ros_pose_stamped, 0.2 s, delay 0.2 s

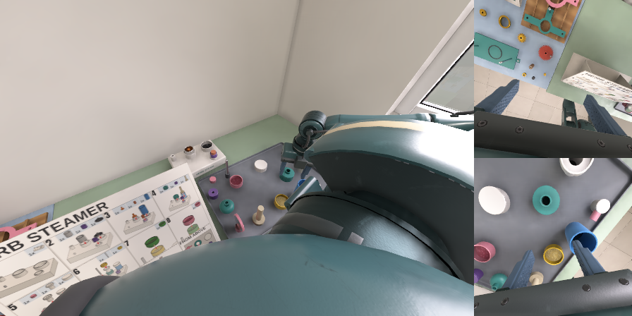R 216 -448 126, 2 0 -100, -83 -55 -1, 66. L 437 367 435, 0 0 -100, 0 -100 0, 110. Base. Head -43 46. Camera 88 -55 576, 51 -48 -72, -68 -73 0
right_pose: {position: {x: 0.2162, y: -0.4482, z: 0.1257}, orientation: {x: -0.882, y: 0.472, z: -0.006, w: 0.005}}
right_gripper: {position: 0.0657}
left_pose: {position: {x: 0.4374, y: 0.3669, z: 0.4350}, orientation: {x: -1.000, y: 0.000, z: 0.000, w: 0.000}}
left_gripper: {position: 0.1100}
base: {forward: 0.0000, left: 0.0000, turn_left: 0.000}
head: {pan: -0.749, tilt: 0.798}

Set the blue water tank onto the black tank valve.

right_pose: {position: {x: 0.1635, y: -0.4665, z: 0.1181}, orientation: {x: -0.882, y: 0.472, z: -0.004, w: 0.000}}
left_pose: {position: {x: 0.4378, y: 0.3674, z: 0.4342}, orientation: {x: -1.000, y: 0.000, z: 0.000, w: 0.000}}
base: {forward: -0.0001, left: 0.0000, turn_left: 0.000}
